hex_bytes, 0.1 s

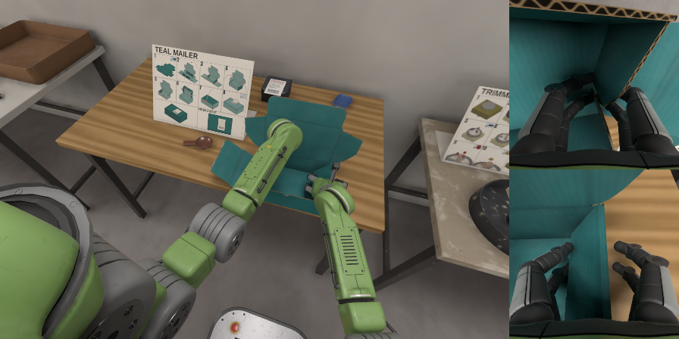R 241 688 457, 20 69 70, 96 1 -28, 59, tips 18 -38 147, 18 37 146, -18 38 146, -18 -42 147. L 25 703 497, -23 96 15, -93 -26 26, 0, tips 18 8 147, 18 -6 145, -18 -6 145, -18 9 147. Base. Camera 1502, 0 80 60, 100 0 0

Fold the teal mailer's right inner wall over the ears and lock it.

7F77FD80980080080086680080080080080080080080080080080E7F28048037FE800800800FFF800800800800800800800800800800800800800800800
